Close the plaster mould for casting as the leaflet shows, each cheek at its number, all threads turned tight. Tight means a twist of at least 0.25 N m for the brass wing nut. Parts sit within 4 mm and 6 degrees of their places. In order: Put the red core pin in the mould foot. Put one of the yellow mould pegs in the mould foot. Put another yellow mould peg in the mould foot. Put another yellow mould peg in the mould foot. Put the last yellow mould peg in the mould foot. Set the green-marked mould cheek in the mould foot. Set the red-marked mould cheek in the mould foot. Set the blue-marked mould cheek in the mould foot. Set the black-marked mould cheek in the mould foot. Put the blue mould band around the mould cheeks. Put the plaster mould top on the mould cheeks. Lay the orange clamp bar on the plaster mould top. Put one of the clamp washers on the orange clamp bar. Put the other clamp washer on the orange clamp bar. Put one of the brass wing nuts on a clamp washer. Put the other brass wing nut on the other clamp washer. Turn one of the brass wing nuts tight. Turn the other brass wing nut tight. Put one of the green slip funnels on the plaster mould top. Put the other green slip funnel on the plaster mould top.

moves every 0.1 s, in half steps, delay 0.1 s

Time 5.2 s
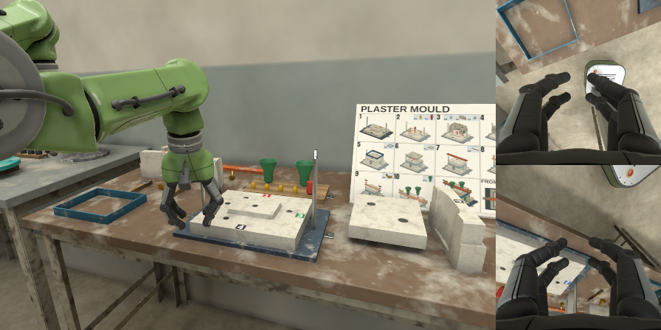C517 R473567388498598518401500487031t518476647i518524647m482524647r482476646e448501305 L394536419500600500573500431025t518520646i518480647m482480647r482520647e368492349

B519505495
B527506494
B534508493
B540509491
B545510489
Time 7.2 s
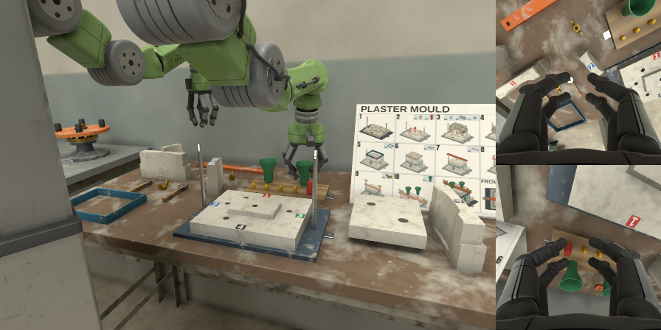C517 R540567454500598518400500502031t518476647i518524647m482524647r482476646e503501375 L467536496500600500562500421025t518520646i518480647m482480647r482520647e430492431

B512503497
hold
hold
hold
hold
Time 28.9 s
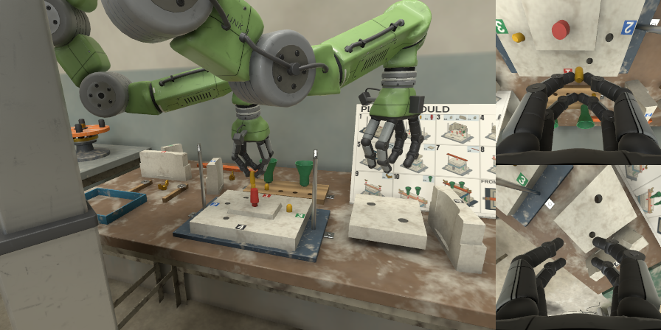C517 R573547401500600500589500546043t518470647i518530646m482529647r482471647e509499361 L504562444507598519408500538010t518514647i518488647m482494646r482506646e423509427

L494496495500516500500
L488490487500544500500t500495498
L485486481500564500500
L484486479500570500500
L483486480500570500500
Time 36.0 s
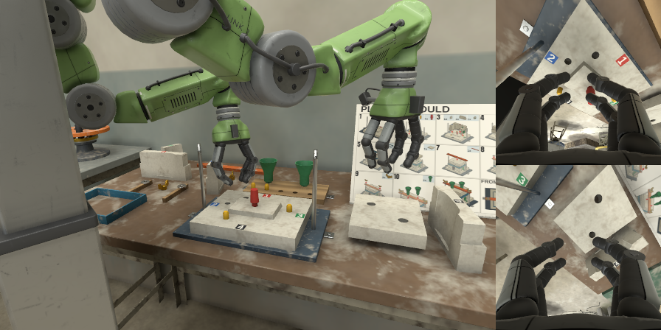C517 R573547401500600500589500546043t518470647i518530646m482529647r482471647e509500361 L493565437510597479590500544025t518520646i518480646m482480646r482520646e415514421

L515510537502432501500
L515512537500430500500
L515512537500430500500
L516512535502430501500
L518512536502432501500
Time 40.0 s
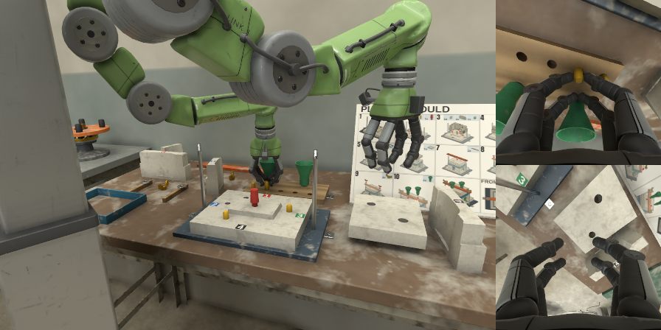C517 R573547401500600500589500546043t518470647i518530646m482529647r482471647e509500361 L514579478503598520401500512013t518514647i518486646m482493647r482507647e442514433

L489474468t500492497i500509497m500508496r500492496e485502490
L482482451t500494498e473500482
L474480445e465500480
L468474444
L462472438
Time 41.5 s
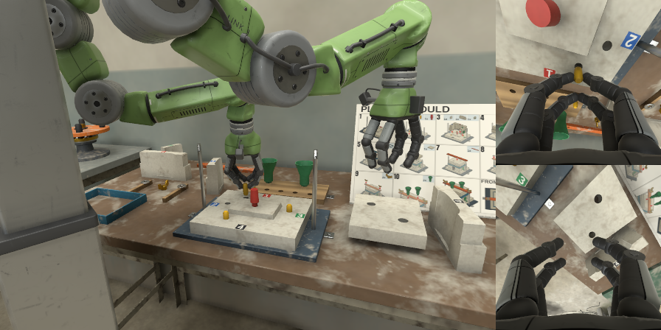C517 R573547401500600500589500546043t518470647i518530646m482529647r482471647e509500361 L498571448502598520401500512010t518512646i518487646m482494646r482506646e420513426

L499510497506498501500
L499514497
L498516499502500501500
L498520499
L498520499
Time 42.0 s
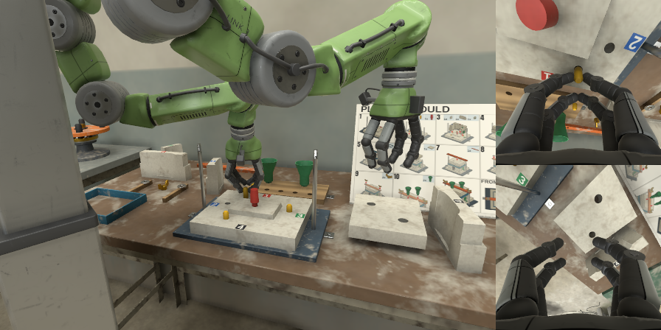C517 R573547401500600500589500546043t518470647i518530646m482529647r482471647e509500361 L498575448501597523401499511010t518512646i518487646m482494646r482506646e420513426

L498514499
hold
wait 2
Lt500497499i500504499m500503499r500497499
Lt500501500i500501500m500501500r500499500
Li500499500m500499500r500501500
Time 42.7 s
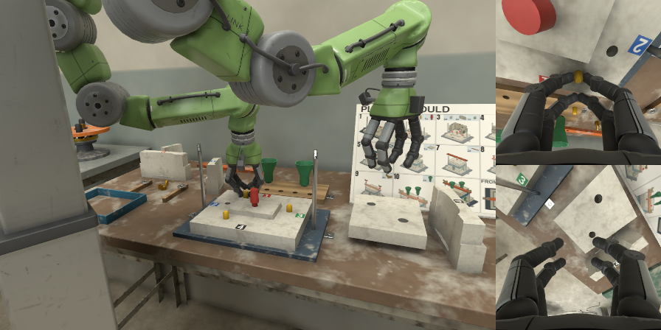C517 R573547401500600500589500546043t518470647i518530646m482529647r482471647e509500361 L498577448501597523401499511011t518513646i518486646m482494646r482506646e420514426

Lt500502500i500498500m500498500r500502500
Lt500502500i500498500m500498500r500502500
Lt500503500i500497500m500497500r500503500
Lt500504500i500495500m500490500r500510500
Li500496500
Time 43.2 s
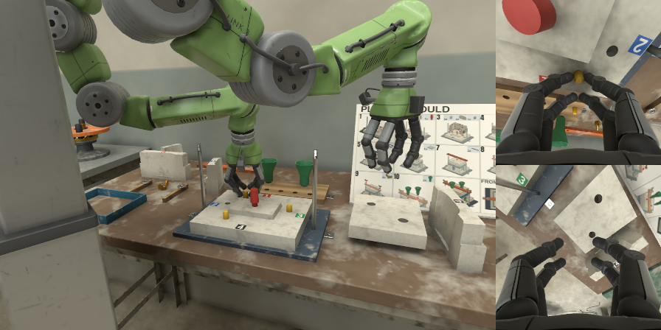C517 R573547401500600500589500546043t518470647i518530646m482529647r482471647e509500361 L498577448501597523401499511017t518517647i518483646m482490646r482510646e420514426

Li500499500
Lm500496500r500504500
L498490499
L498478499
L499468502501494498500t500502500i500498500m500498500r500502500
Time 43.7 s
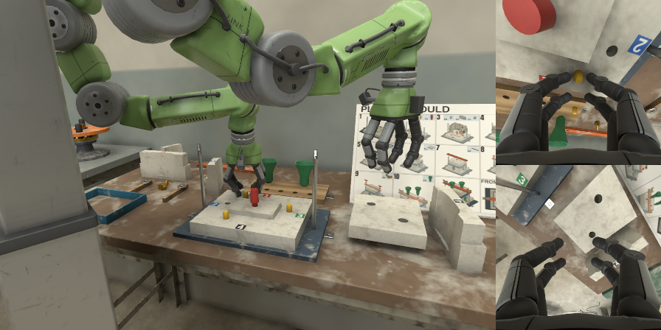C517 R573547401500600500589500546043t518470647i518530646m482529647r482471647e509500361 L498576448501597523401499511022t518519647i518481646m482481646r482519646e420513426

L498468504500486500500
L500476509500472500500t500501500
L501490516500454500500
L502502523498442499500
L502508528498434499500
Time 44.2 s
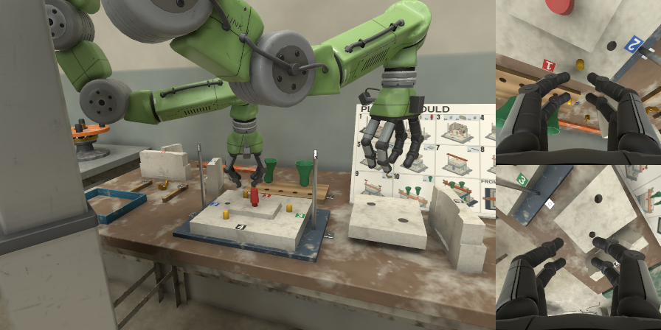C517 R573547401500600500589500546043t518470647i518530646m482529647r482471647e509500361 L498570450496597523401499486025t518520647i518479646m482480646r482520646e425512426

L500508531500432500500
L498504535500430500500
L499502538499430497500
L497504537499430497500e534498513
L498506535501430498500e533498514
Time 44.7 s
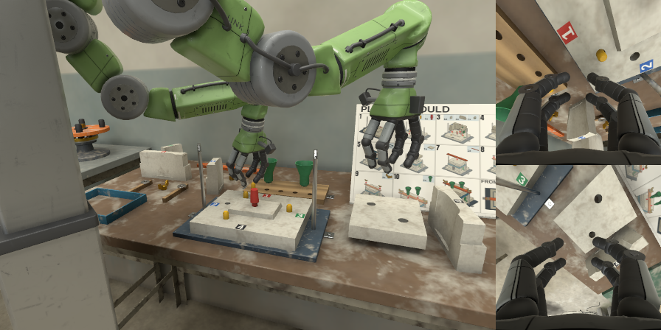C517 R573547401500600500589500546043t518470647i518530646m482529647r482471647e509500361 L498572459484598515428499430025t518520647i518479646m482480646r482520646e435510429

L498506535500432500500e532496516
L500506536501432498500
L498508535501430498500
L498508535501430498500
L500508536501432498500
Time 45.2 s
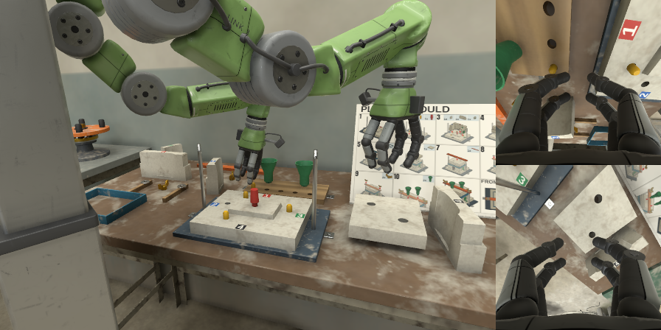C517 R573547401500600500589500546043t518470647i518530646m482529647r482471647e509500361 L498574468479598502484499401025t518520647i518479646m482480646r482520646e442508434

L501510534503436499500
L504510529503444499500
L504510522500456500500
L504508515500468500500
L501506507501480498500
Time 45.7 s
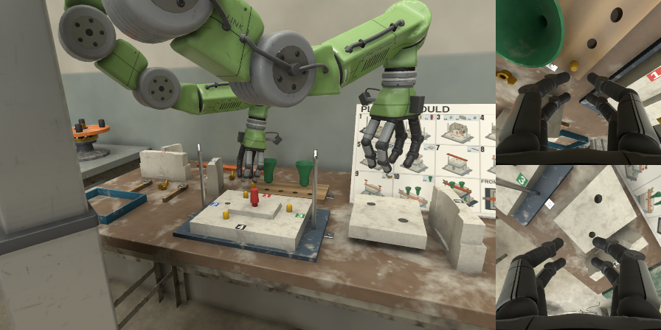C517 R573547401500600500589500546043t518470647i518530646m482529647r482471647e509500361 L499577476481598492534499406025t518520647i518479646m482480646r482520646e447506439

L499502502
hold
hold
hold
L498512499501500503500
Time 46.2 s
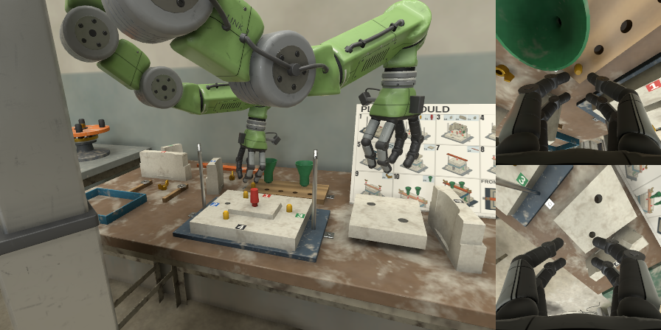C517 R573547401500600500589500546043t518470647i518530646m482529647r482471647e509500361 L499578476482598491540499408025t518520647i518479646m482480646r482520646e447506439

L498522499t500497500i500502500m500502500r500498500
L498526499t500495500i500505500m500504500r500496500
L498522499t500495500
L498514499t500495500i500505500m500504500r500496500
L498504499t500495500i500505500m500504500r500496500
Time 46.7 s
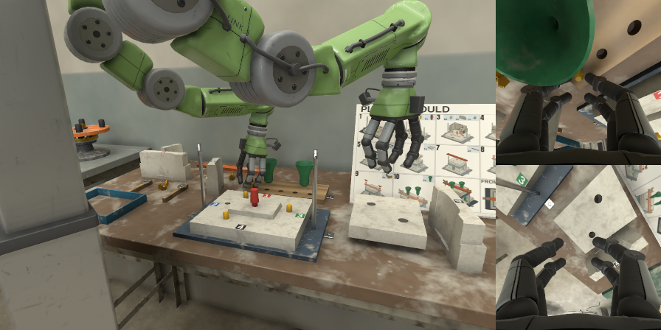C517 R573547401500600500589500546043t518470647i518530646m482529647r482471647e509500361 L499583477480598492540500408016t518515647i518484646m482483646r482517646e448508440

Lt500495500i500505500m500504500r500496500
Lt500499500i500501500m500504500r500496500
Li500500499m500504500r500496500
Lt500500499m500504500r500496500
L498498499m500504500r500496500
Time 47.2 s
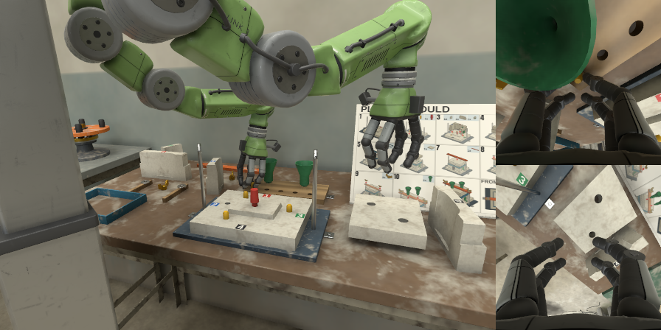C517 R573547401500600500589500546043t518470647i518530646m482529647r482471647e509500361 L499584477481598492540500408012t518513647i518485647m482489646r482511646e448508440

L498486499m500504500r500496500
L496472498i500499500m500505500r500495500
L496462494500502500500i500500501m500502500r500498500
L493458487500506500500t500496499i500505499m500504498r500496498
L484462465500514500500t500493498i500510497m500508496r500492496e473498478
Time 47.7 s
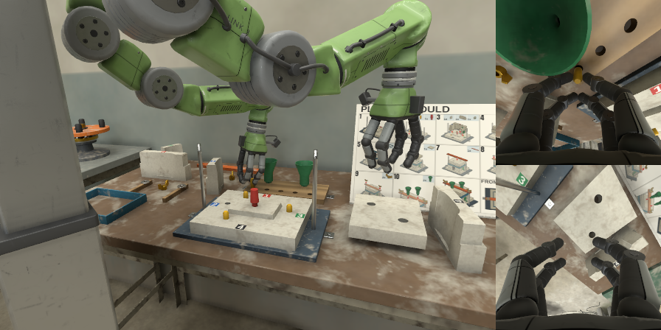C517 R573547401500600500589500546043t518470647i518530646m482529647r482471647e509500361 L499578476481598492539500408013t518513646i518484647m482493647r482507647e446506438

L471468441500524500500e458504463
L463466421500530500500
L460464411500532500500
L455480403497534501500i500509497
L454498401497536501500
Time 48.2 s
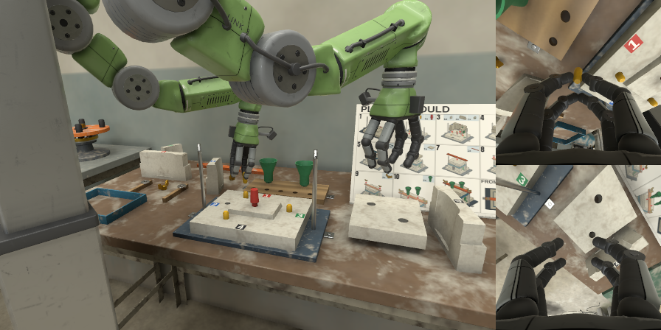C517 R573547401500600500589500546043t518470647i518530646m482529647r482471647e509499361 L491569458480598498516501401010t518511646i518486647m482494646r482506646e431505428

L457510407497534501500
L463512419499530502500
L471510436499522502500
L481506457497514501500
L491504478
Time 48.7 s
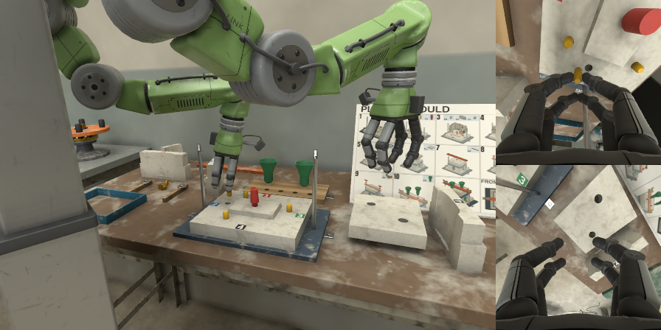C517 R573547401500600500589500546043t518470647i518530646m482529647r482471647e509499361 L482570438480598503490501400010t518511646i518486647m482494646r482506646e418504426

L496502491498502499500
hold
hold
L502506496503500504500
L503512495504500506500
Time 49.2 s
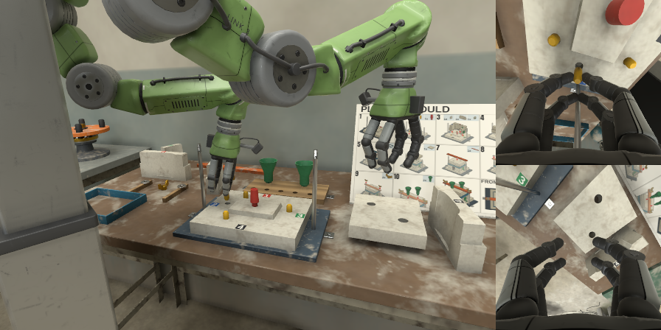C517 R573547401500600500589500546043t518470647i518530646m482529647r482471647e509499361 L481571436480598503488500401010t518511646i518486647m482494646r482506646e418504426

L502516496504500506500
Re500498500 L501516498e506514501
L498520499
L496520498
L498514499
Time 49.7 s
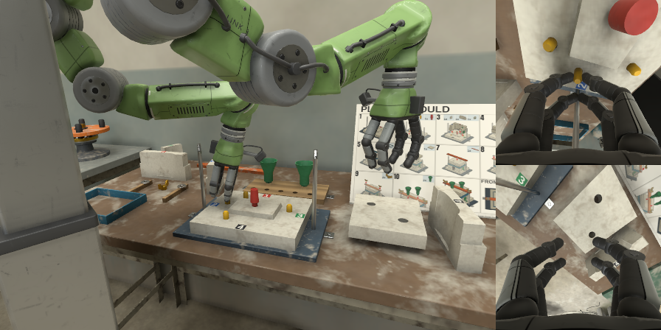C517 R573547401500600500589500546043t518470647i518530646m482529647r482471647e509499361 L482576436476597505488502401010t518511646i518486647m482494646r482506646e420507426

hold
L498500499
L498500499501500498500
hold
hold
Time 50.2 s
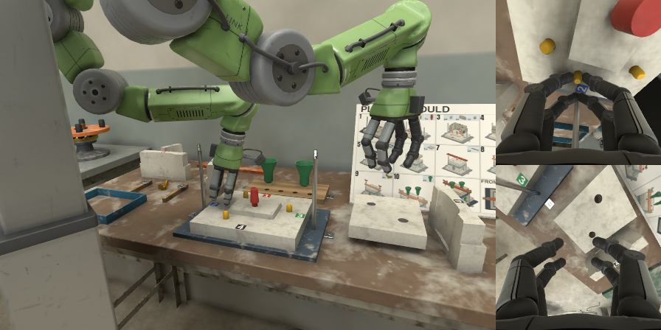C517 R573547401500600500589500546043t518470647i518530646m482529647r482471647e509499361 L482577436477597505488502401010t518511646i518486647m482494646r482506646e420507426

Lt500496498i500506498m500505498r500495498
Lt500499499i500502499m500502499r500498499
Lt500501500i500499500m500499500r500501500
Lt500501500i500499500m500499500r500501500
Lt500502500i500498500m500498500r500502500
Lt500503500i500498500m500497500r500503500
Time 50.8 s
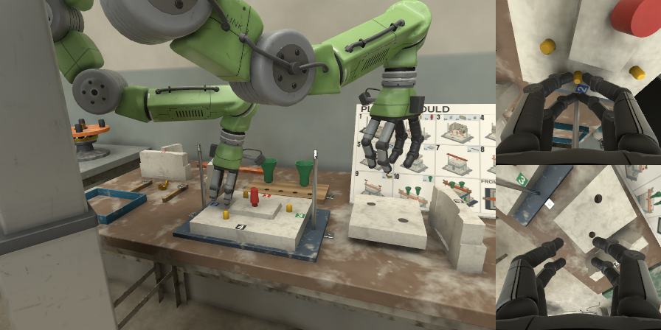C517 R573547401500600500589500546043t518470647i518530646m482529647r482471647e509499361 L482577436477597505488502401012t518513646i518484647m482492646r482508646e420507426

Lt500506500i500494500m500493500r500507500
Lt500508500i500494500m500490500r500510500
Lt500508501
Li500498500
L498496499i500501500
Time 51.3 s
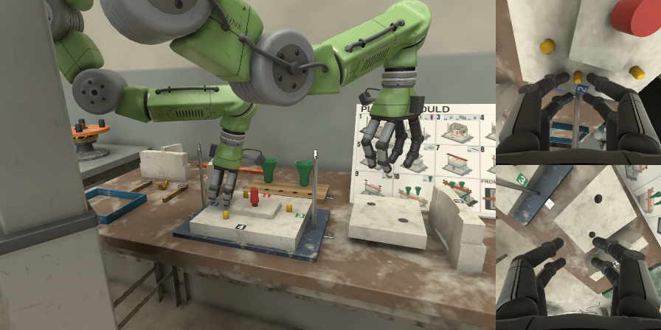C517 R573547401500600500589500546043t518470647i518530646m482529647r482471647e509499361 L482577436477597505488502401027t518521646i518478647m482483646r482517646e420507426

L498486499i500503500
L499472502t500504500i500498500m500495501r500505501
L501466512500498500500t500508500i500492500m500489501r500511501
L504466527498494499500t500506500i500491500m500490500r500510500
L512472553499488497500
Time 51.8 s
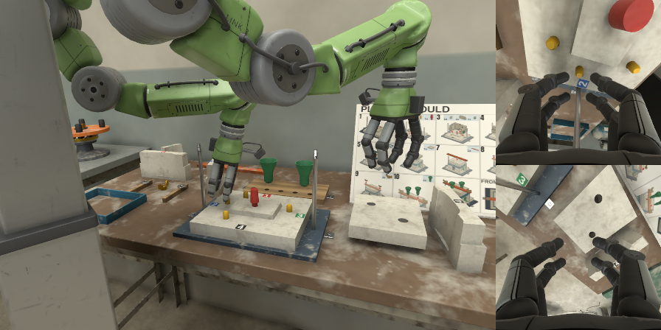C517 R573547401500600500589500546043t518470647i518530646m482529647r482471647e509499361 L482571438477597504489502401038t518528647i518475647m482475647r482525647e420505426

L518480581500482496500
L522482603500478496500
L522482616501476494500
L518478621501476494500
L511476622503476495500
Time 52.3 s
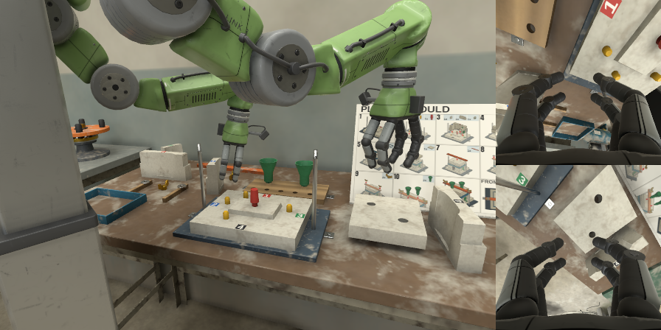C517 R573547401500600500589500546043t518470647i518530646m482529647r482471647e509499361 L487566462481598499508500400043t518530647i518471647m482471646r482529646e432505429

L494474618504476493500
L477476618504476493500
L455482612504478493500
L437488603503478495500
L421492595504478496500
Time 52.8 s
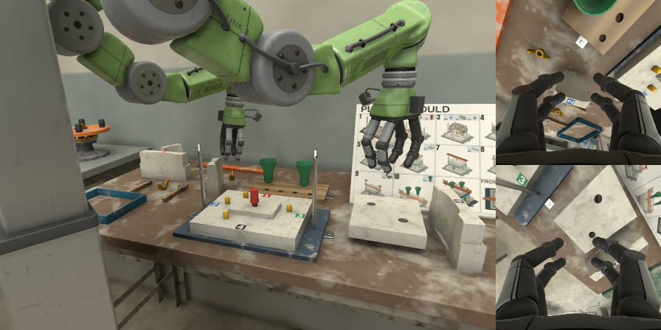C517 R573547401500600500589500546043t518470647i518530646m482529647r482471647e509499361 L482561492487599496529500404044t518530647i518470647m482471646r482529646e439503439

L411496588504478496500
L408500581504480496500
L405500582504480496500
L405498582504480496500
L407498583504480497500
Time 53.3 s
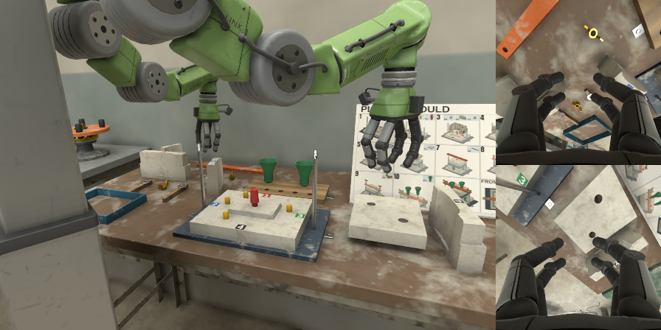C517 R573547401500600500589500546043t518470647i518530646m482529647r482471647e509499361 L459560516493600496547500412044t518530647i518470647m482471646r482529646e436503448

L409496584504480497500
L409496584504478496500
L409498584504478496500
L410498580506480496500
L419500571505482498500
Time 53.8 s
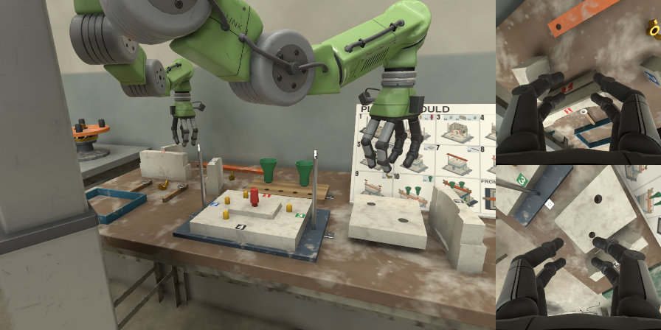C517 R573547401500600500589500546043t518470647i518530646m482529647r482471647e509499361 L436560538498600497563499422044t518530647i518470647m482471646r482529646e431499465

L430502559505484498500
L449502544504488497500
L466500528503492499500
L483500512
Le498520499
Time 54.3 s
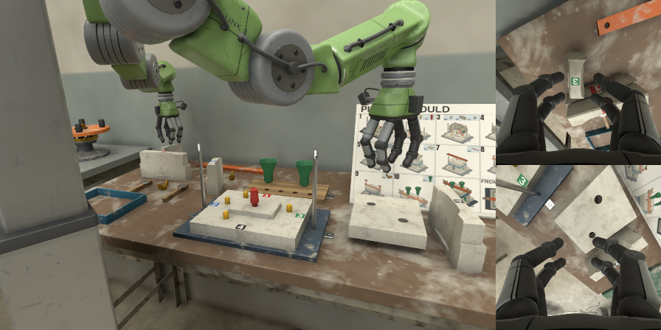C517 R573546401500600500589500546043t518470647i518530646m482529647r482471647e509499361 L421561551500600499571499430044t518530647i518470647m482471646r482529646e426496475

L502498496
hold
L501500498
L501512498503500499500
L503526499
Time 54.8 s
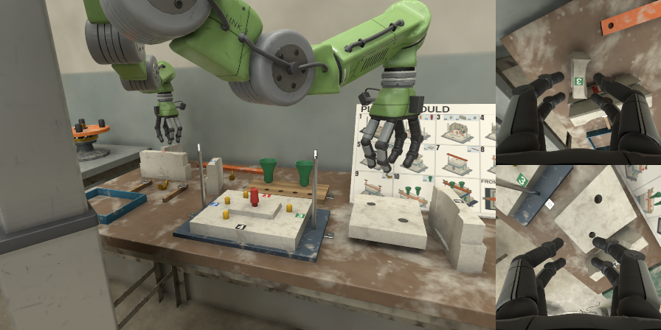C517 R573547401500600500589500546043t518470647i518530646m482529647r482471647e509499361 L421561551500600499571500430044t518530647i518470647m482471646r482529646e426498474

L504534497
L501536498502502501500t500496500i500503500m500502500r500498500
L501532498t500494500i500505500m500505500r500495500
L499526497t500494500i500505500
L500514496t500494500i500505500m500504500r500496500
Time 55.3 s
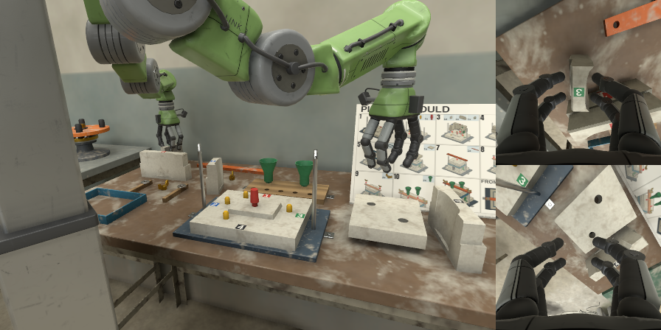C517 R573546401500600500589500546043t518470647i518530646m482529647r482471647e509499361 L422570551500600500571500429036t518525647i518474647m482474646r482526646e426500474

L499504497t500494500i500505500m500504500r500496500
Lt500494500i500505500m500504500r500496500
Lt500499499i500505500m500504500r500496500
Li500505500m500504500r500496500
Li500500499m500504500r500496500
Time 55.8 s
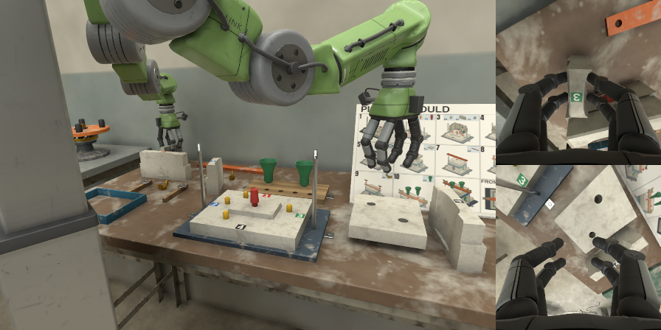C517 R573547401500600500589500546043t518470647i518530646m482529647r482471647e509499361 L422572551500600501571501429025t518520647i518480647m482479646r482521646e426500474

Lm500504500r500501500
Lt500493498i500510496m500508497r500491497
Lt500479492i500530487m500527487r500471487
Lt500468484i500544474m500542474r500455473
L499488497t500466480i500547468m500545468r500453468
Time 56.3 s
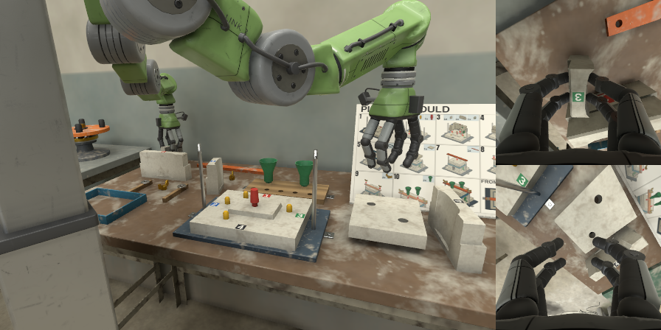C517 R573546401500600500589500546043t518470647i518530646m482529647r482471647e509499361 L422572551500600501571500429021t518519646i518483646m482483646r482519646e426500474

L502474496m500545469
L516460490500510500500i500546469
L542454479500524500500
L567452464500540500500t501467481
L590454454500554500500
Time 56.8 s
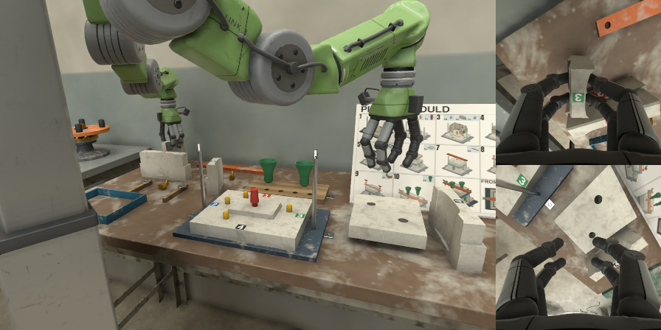C517 R573546401500600500589500546043t518470647i518530646m482529647r482471647e509499361 L428565549500600501562501422019t517518646i518483645m482483645r482518646e429500469

L601456446500562500500
L606460441498564499500
L604462436498564499500
L603462433498562499500
L601462428498560499500
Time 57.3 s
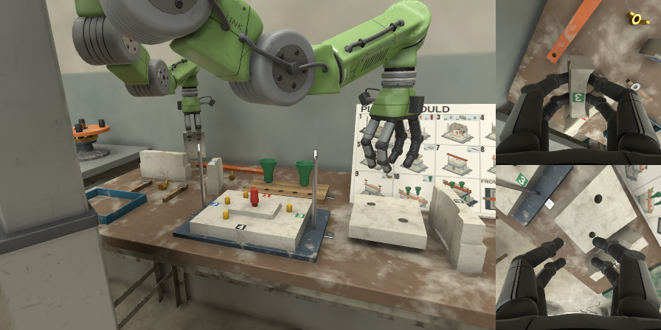C517 R573547401500600500589500546043t518470647i518530646m482529647r482471647e509499361 L454554534500600501512501401019t518518646i518483645m482483645r482518646e437501457

L599464422498558499500
L595466418498554499500
L593470417498552499500
L592472414498552499500
L590474411498552499500
